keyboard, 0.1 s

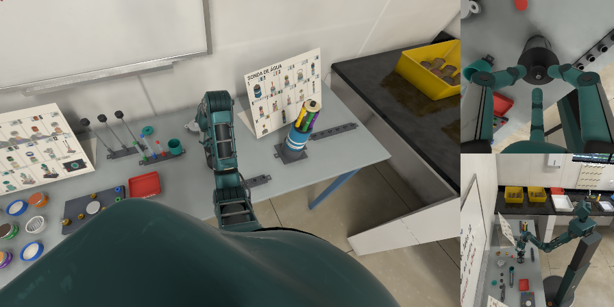R -67 596 452, 0 100 0, 47 0 -88, 38, tips 0 -28 153, 23 13 152, -24 14 153. Base. Head 43 57. Camera 1593, 0 84 54, 100 0 0

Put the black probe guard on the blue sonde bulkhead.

> f8
